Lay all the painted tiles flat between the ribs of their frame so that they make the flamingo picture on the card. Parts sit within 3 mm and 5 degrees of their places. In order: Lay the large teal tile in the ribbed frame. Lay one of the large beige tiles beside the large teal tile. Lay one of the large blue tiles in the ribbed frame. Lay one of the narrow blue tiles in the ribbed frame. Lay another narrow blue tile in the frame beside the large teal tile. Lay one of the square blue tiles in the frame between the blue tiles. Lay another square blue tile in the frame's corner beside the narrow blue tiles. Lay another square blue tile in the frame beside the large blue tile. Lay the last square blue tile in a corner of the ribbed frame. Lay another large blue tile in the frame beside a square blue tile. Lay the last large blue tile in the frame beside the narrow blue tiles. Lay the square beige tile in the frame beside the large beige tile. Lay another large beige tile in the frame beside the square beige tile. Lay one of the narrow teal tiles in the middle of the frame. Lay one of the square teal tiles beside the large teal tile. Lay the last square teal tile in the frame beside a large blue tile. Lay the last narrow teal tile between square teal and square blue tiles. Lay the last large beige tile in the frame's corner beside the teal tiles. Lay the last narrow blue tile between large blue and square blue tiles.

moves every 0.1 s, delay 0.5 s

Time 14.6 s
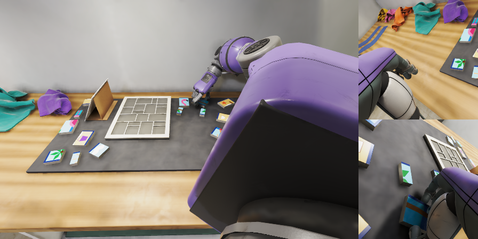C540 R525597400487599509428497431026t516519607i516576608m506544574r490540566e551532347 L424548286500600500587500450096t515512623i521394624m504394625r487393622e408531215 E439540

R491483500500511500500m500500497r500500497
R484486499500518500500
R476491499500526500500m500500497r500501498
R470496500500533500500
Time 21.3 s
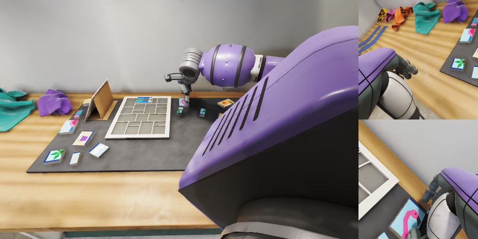C540 R511590400508600504480498598030t516516607i516578608m506543574r490540566e573537336 L424548286500600500587500450096t515512623i521394624m504394625r487393622e409531215 E439540

R543502499499491502500e510505483
R530505500499493501500e505504490
R516507500
R507508500500498500500
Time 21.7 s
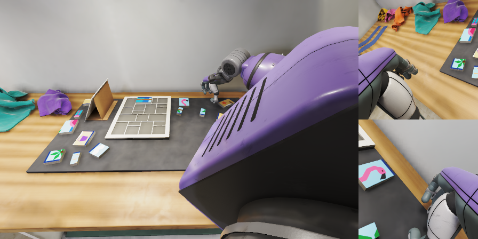C540 R537590399502600504462497592030t516516607i516578608m506543574r490540566e590547318 L424549286500600500587500450096t515512623i521394624m504394625r487393622e408531215 E439540

R502508500
R501506500
R500503500
hold
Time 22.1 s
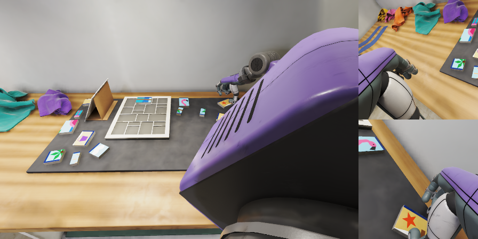C540 R553591399498600502450497587030t516516607i516578608m506543574r490540566e595550310 L424549286500600500587500450096t515512623i521394624m504394625r487393622e408531215 E439540

R499501500
hold
R500500500
hold
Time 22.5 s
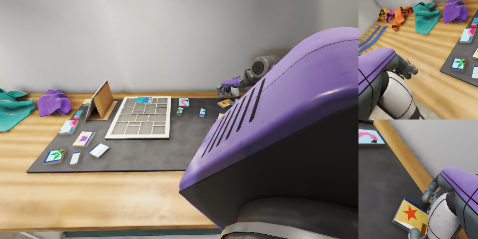C540 R554594399498600502449497586030t516516607i516578608m506543574r490540566e595551309 L424549286500600500587500450096t515512623i521394624m504394625r487393622e408531215 E439540

R500501500
R501503500
R501505500
R500505500
R500503500
R500502500
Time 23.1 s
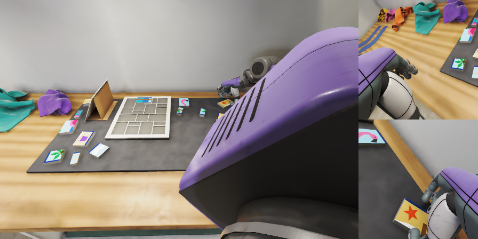C540 R554594399498600502449497586030t516516607i516578608m506543574r490540566e595551309 L424549286500600500587500450096t515512623i521394624m504394625r487393622e409531215 E439540

hold
hold
hold
Rt500506500i500495500
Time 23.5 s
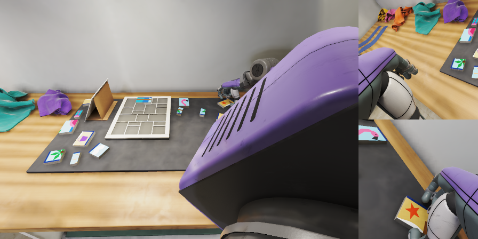C540 R554596399498600502449498586030t516516607i516578608m506543574r490540566e595552309 L424549286500600500587500450096t515512623i521394624m504394625r487393622e408531215 E439540

Rt501511500i501489500
Rt500502499i500498499
Rt500502498i500498498m500500497r500500497
R500499500
R500496500t500503499i500497499m500500497r500500497
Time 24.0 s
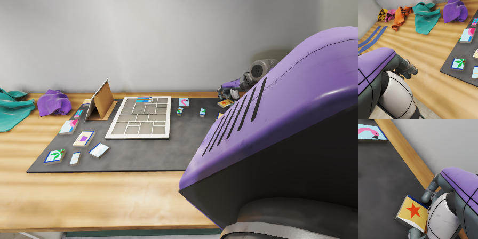C540 R554597399498600502449497586030t516516607i516578608m506543574r490540566e595552309 L424549286500600500587500450096t515512623i521394624m504394625r487393622e409531215 E439540

R498491500m500500497r500500497
R496486500500499500500t500504500i500496500m500500497
R488484500500497500500m500500497r500500497
R476485500500493500500i501496499m500500497r500501497
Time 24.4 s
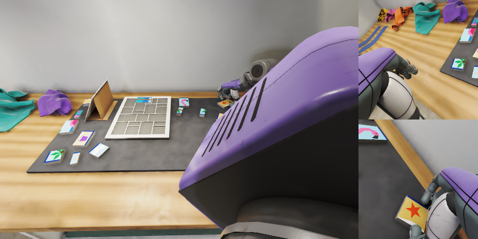C540 R554596399498600502449497586024t516520606i516574607m506544572r490540564e595552309 L424549286500600500587500450096t515512623i521394624m504394625r487393622e409531215 E439540

R463490499499489500500
R449494500499486501500t501505499i501495498m500501498
R442498500499484501500m500501498r500501499
R439500499500483501500e479488529
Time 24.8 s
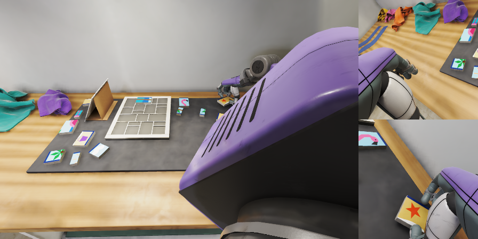C540 R553592399498600502449497586024t516520606i516574608m506544568r490540561e595551309 L424549286500600500587500450096t515512623i521394624m504394625r487393622e408531215 E439540

R438500499500483501500e476484530
R437500499499483501500
R439500500499483501500
R439500500500483501500
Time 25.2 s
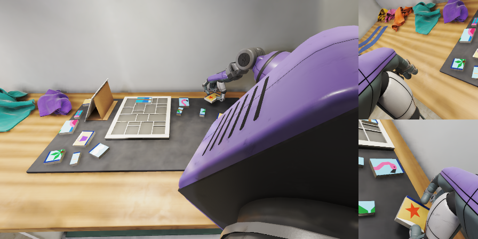C540 R535588399497600501434498575024t517520607i517574608m506544565r490541558e591549316 L424549286500600500587500450096t515512623i521394624m504394625r487393622e408531215 E439540

R438499499500483501500
R437499499500482501500
R437499500499482500500e441470526
R438500501499483500500e436478520
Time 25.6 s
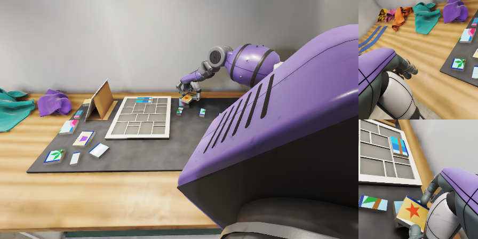C540 R508589398497600499417498556024t517520607i517574608m506545564r490542557e581542330 L424549286500600500587500450096t515512623i521394624m504394625r487393622e409531215 E439540

R439500500499483501500e433489514
R441500500500484501500e432499507 Le500501500
R448501500500486501500
R458502499500489501500
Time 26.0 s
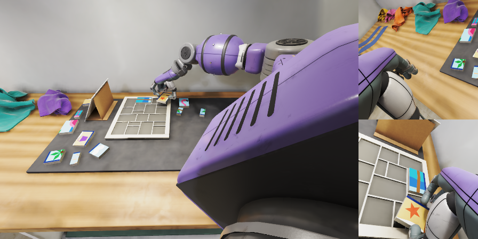C540 R481588398497600497405498533024t517520607i517574608m506545564r490542557e562531343 L424549286500600500587500450096t515512623i521394624m504394625r487393622e408531215 E439540

R474503500500493500500
R487503500
R496503500500499501500
R500503501
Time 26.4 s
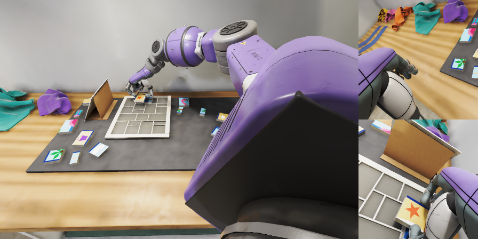C540 R456588399498600495400498509024t517520607i517574608m506545564r490542557e533525349 L424548286500600500587500450096t515512623i521394624m504394625r487393622e409531215 E439540

R501503501
hold
hold
hold
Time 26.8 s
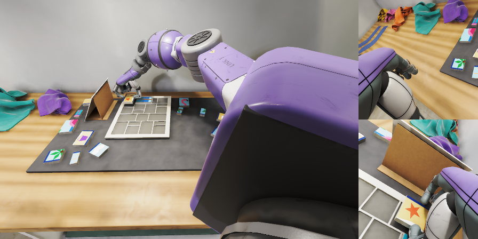C540 R446589398498600494400498500024t517520607i517574608m506545564r490542557e516528348 L424548286500600500587500450096t515512623i521394624m504394625r487393622e409531215 E439540

R500500500
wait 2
R500501500
R501503500
R501504500
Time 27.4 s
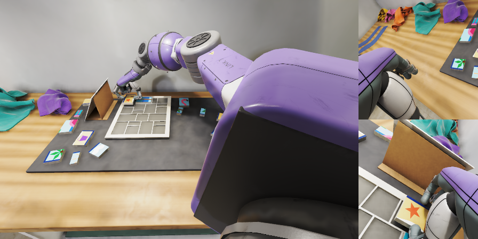C540 R446591399497600494400497499024t517520607i517574608m506545564r490542557e515529348 L424548286500600500587500450096t515512623i521394624m504394625r487393622e409531215 E439540

R501505500
R500504500
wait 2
R500500500
hold
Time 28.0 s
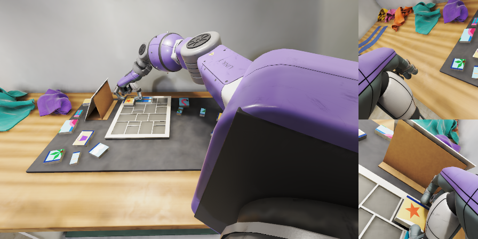C540 R446592398497600494400497499024t517520607i517574608m506545564r490542557e516530348 L424548286500600500587500450096t515512623i521394624m504394625r487393622e409531215 E439540

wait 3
R500500500500499499500
hold
Rt499505498
hold
hold
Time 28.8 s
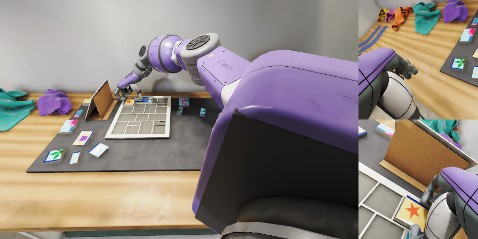C540 R446593398497600494400497499024t517520607i517574608m506545564r490542557e515531348 L424548286500600500587500450096t515512623i521394624m504394625r487393622e409531215 E439540

hold
R500500500
hold
hold
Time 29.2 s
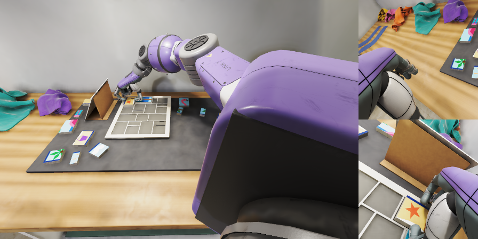C540 R446593398498600494400498498024t517520607i517574608m506545564r490542557e515531348 L424548286500600500587500450096t515512623i521394624m504394625r487393622e409531215 E439540

R500500500t500502499i500498499
Rt500500501i500499500
Rt500499500i500501500
Rt500498500i500502500
Rt499497500i500503500m500500501
Rt499496500i499504500m500499505r500499504
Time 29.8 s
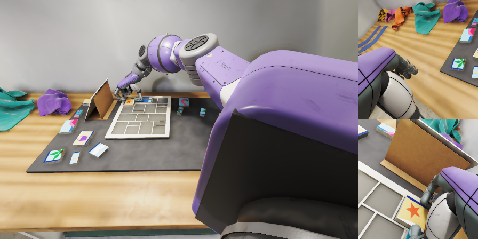C540 R446593398498600494400498498024t517520607i517574608m506545564r490542557e515531348 L424548286500600500587500450096t515512623i521394624m504394625r487393622e409531215 E439540

Rm500500506r500499505
Rm500500505r500499505
Rt500498500m500500503
hold
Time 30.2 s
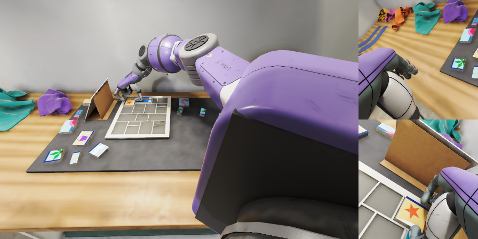C540 R446593398498600494400498498026t517519607i517575608m506545564r490542557e515531348 L424548286500600500587500450096t515512623i521394624m504394625r487393622e409531215 E439540

Rr500500501
hold
R500500500
R500499500
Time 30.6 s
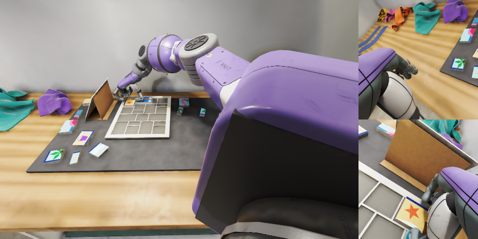C540 R446593398498600494400498498030t516516607i516579608m506544571r490541563e514531348 L424548286500600500587500450096t515512623i521394624m504394625r487393622e409531215 E439540

R502497501
R505494501m500500501
R513492500499500501500t501500500m500500502r500500501
R525493501r500500502
R540495502498500500500t500501500
R553498502497500500500m500500501
R561499503497500500500
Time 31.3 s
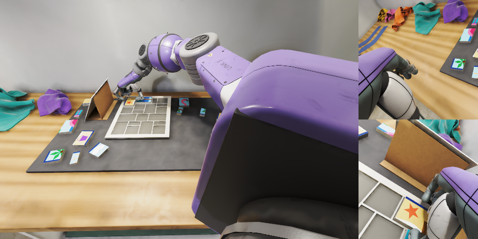C540 R447592399498600494400498498031t516515607i516579608m506544572r490541564e515530348 L424548286500600500587500450096t515512623i521394624m504394625r487393622e409531215 E439540

R564499503497500500500
R564499502496500500500
R562500502496500499500
R558502502497500499500
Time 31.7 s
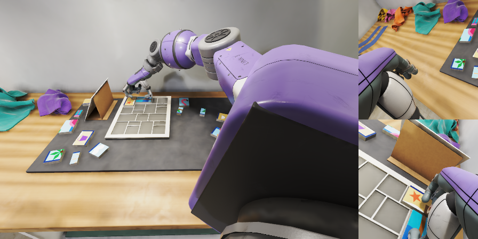C540 R459589399498600492400498499031t516515607i516579608m506544573r490541566e526528349 L424548286500600500587500450096t515512623i521394624m504394625r487393622e409531215 E439540

R548503502497500500500
R535504501
R519506501
R509507501
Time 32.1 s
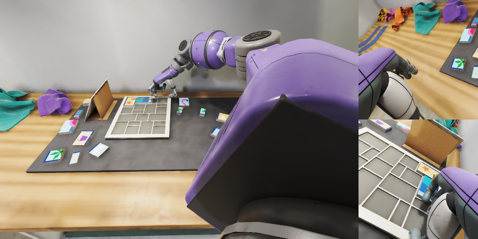C540 R487589400497599488400497499030t516516607i516579608m506544574r490541566e546528348 L424548286500600500587500450096t515512623i521394624m504394625r487393622e409531215 E439540

R503508500499500499500
R500507500
hold
hold
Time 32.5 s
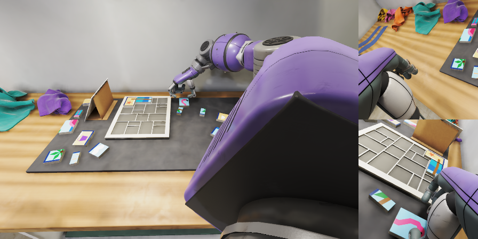C540 R505590400497599485400497499030t516516607i516579608m506544574r490541566e557530345 L424548286500600500587500450096t515512623i521394624m504394625r487393622e409531215 E439540

hold
R500502501
R500505501
R500506501
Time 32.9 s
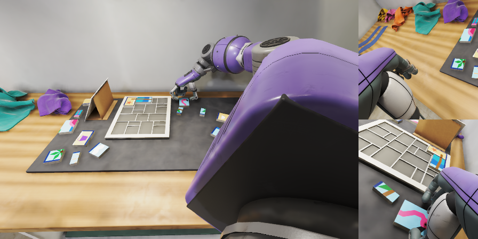C540 R506594400498599484400498499030t516516607i516579608m506544574r490541566e557531345 L424548286500600500587500450096t515512623i521394624m504394625r487393622e409531215 E439540

R500504500
R500503500
R500502500
hold
hold
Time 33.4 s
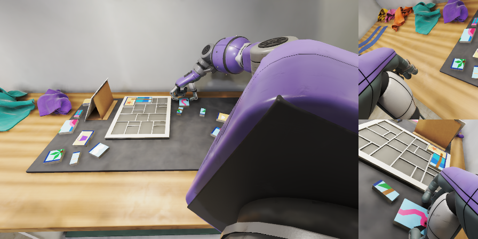C540 R506595400498599484400498499030t516516607i516579608m506544574r490541566e556531345 L424548286500600500587500450096t515512623i521394624m504394625r487393622e409531215 E439540

Rt500502499i500497500
Rt501507499i501492500
Rt501506500i501497500
Rt500504499i500498499m500500499r500500499
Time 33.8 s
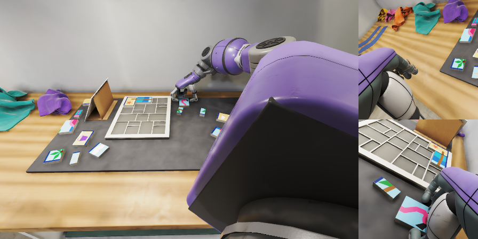C540 R506596400498599484400498499030t516516607i516579608m506544574r490541566e555531345 L424548286500600500587500450096t515512623i521394624m504394625r487393622e409531215 E439540

Rt500503499i500497499m500500497r500500497
hold
Rm500500497r500500497
R500497500t500504499m500500497r500500497
R500493500i501496499m500500497
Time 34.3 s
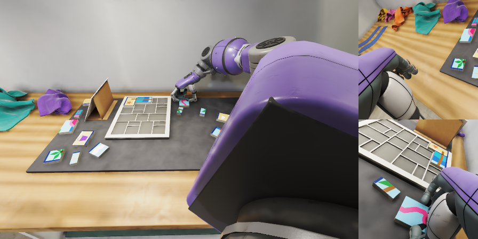C540 R506596400498599484400498499024t516520607i517574608m506544574r490541566e555531345 L424548286500600500587500450096t515512623i521394624m504394625r487393622e409531215 E439540

R499488499500502500500m500500497r500500497
R497484496500506500500
R493485491500513500500m500500497r500501498
R488488487499520500500
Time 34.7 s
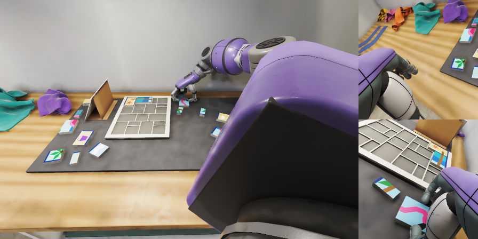C540 R506596400498599484400498499024t516520606i516574608m506544571r490541563e555531345 L424548286500600500587500450096t515512623i521394624m504394625r487393622e409531215 E439540

R483493482499528500500
R479496478499534501500e535508480
R479498477500535501500e527504482
R481499478500533501500
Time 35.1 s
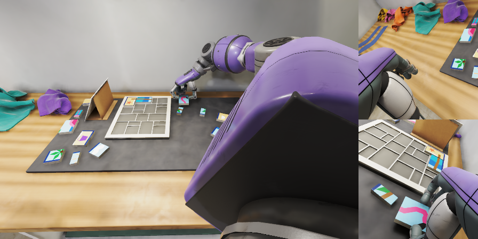C540 R506591400497599484400498503024t516520606i517574608m506544567r490541559e559531344 L424548286500600500587500450096t515512623i521394624m504394625r487393622e409531215 E439540

R481499479499531501500
R481501479499531501500
R480501479499532501500e495507502
R479500479499534501500
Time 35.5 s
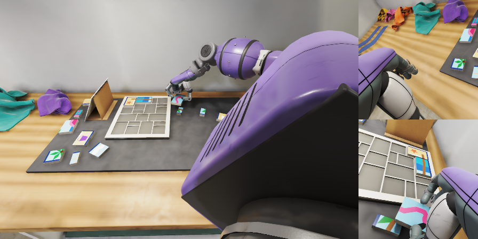C540 R499588393492599486409498541024t516520606i517574608m506544565r490542558e573535336 L424548286500600500587500450096t515512623i521394624m504394625r487393622e409531215 E439540

R478498479500536501500
R481500480501533501500
R484501484501527501500
R490503490500518501500
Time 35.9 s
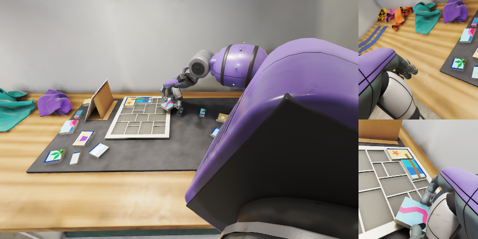C540 R490588384485599491437498578024t516520606i517574608m506544565r490542558e578535333 L424549286500600500587500450096t515512623i521394624m504394625r487393622e409531215 E439540

R495504495499510501500
R499504498499504500500
R500504499
R500504500
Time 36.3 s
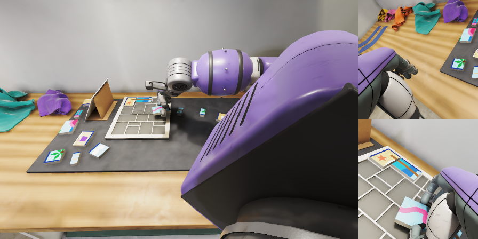C540 R481588375481598500481497598024t516520606i517574608m506544565r490542558e570535338 L424549286500600500587500450096t515512623i521394624m504394625r487393622e409531215 E439540

hold
hold
hold
hold
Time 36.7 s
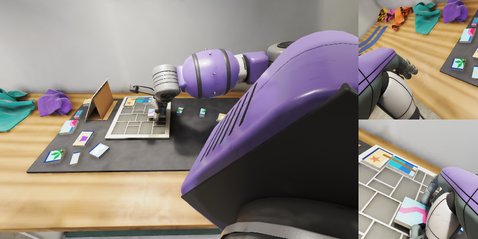C540 R478590372480598503499497600024t516520606i517574608m506544565r490542558e563532342 L424549286500600500587500450096t515512623i521394624m504394625r487393622e409531215 E439540

R500502500500501500500
R499505500500502500500t501505499m500501499r500501499
R499507500
R500506500
R500504500
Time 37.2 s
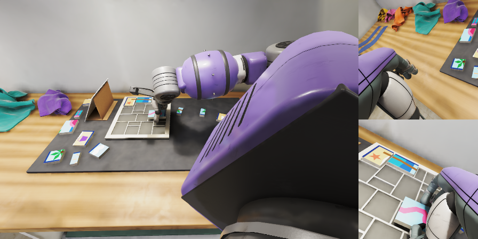C540 R478591372481598503499497600024t516520606i517574608m506544565r490542558e563532342 L424549286500600500587500450096t515512623i521394624m504394625r487393622e409531215 E439540

R500503500
hold
R500501500
hold
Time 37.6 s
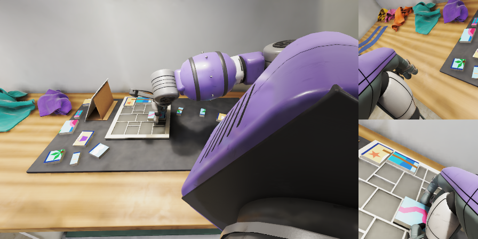C540 R478593372481598503501497600024t517521607i517574608m506545564r490543557e562531343 L424549286500600500587500450096t515512623i521394624m504394625r487393622e409531215 E439540

hold
R500501500t500502499i500498499
Rt500500501i500499500
Rt500499500i500501500
Rt500498500i500502500
Rt500497500i500503500
